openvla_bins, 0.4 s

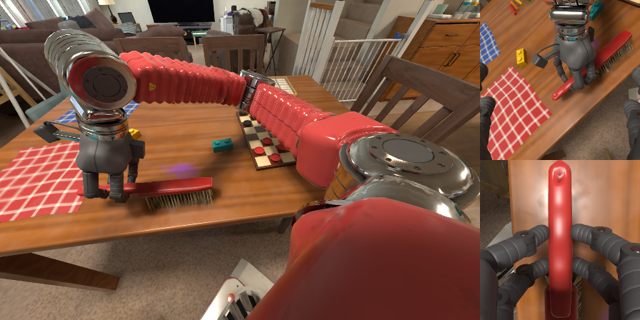R -263 60 344, -34 72 61, -14 -67 73, 17, tips 18 -16 146, 18 17 146, -18 17 146, -18 -16 146. L -279 -16 106, 18 -11 98, 79 61 -8, 126, tips 18 74 147, 18 -74 147, -18 -74 147, -18 74 147. Camera 361, 0 -68 -73

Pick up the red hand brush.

128 128 128 128 128 128 0 128 144 115 128 108 108 128 108 108 128 148 109 128 128 128 128 128 128 255 128 128 128 128 128 128 128 128 128 128 128 128
